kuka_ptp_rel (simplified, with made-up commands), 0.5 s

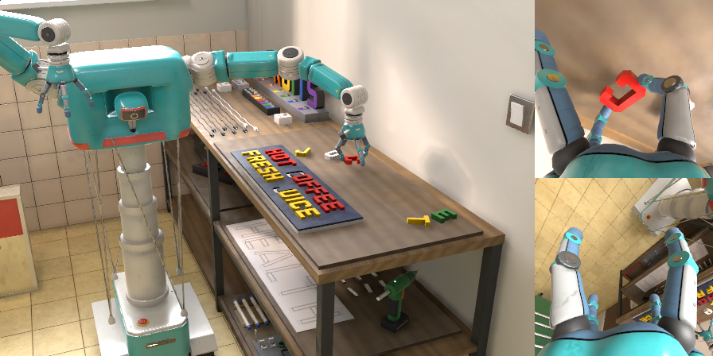R joints 141 70 -111 113 -47 83 147, 359 -217 323, 0 0 -100, 0 100 0, 126, tips 0 -73 123, 72 0 123, 0 72 123, -72 0 123. L joints 61 86 -79 55 -71 74 -117, 425 688 52, 1 1 -100, -13 -99 -1, 55, tips 0 34 123, 98 0 107, 0 -35 123, -98 0 106. Torso joints 439. Base. Camera 2191 -265 844, -86 31 -40, 35 94 -2

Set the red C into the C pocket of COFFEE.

L: PTP_REL {A1 3.71, A2 5.50, A3 0.79, A4 27.77, A5 -7.17, A6 -1.28, A7 27.81}
L: GRIP(40.6)
